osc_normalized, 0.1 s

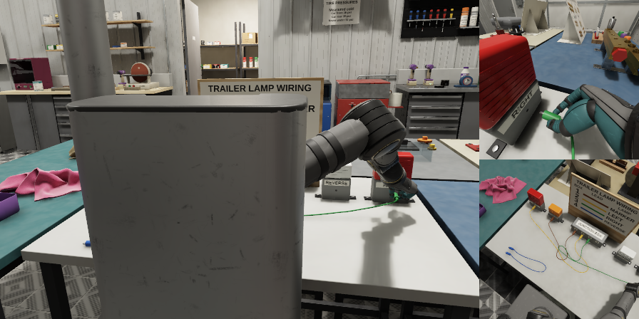R 574 -377 49, 64 14 -76, -3 -98 -21, 4, tips 13 26 104, 14 49 105, 6 38 52. Base. Camera -454 -105 463, 94 19 -29, 19 -98 -3

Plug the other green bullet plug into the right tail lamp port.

[0.000, 0.000, 0.000, 0.000, 0.000, 0.000, 1.00, 0.000, 0.000, 0.000, 0.000, 0.000, 0.000, 0.000, 0.000, 0.000, 0.000, 0.000, 0.000]
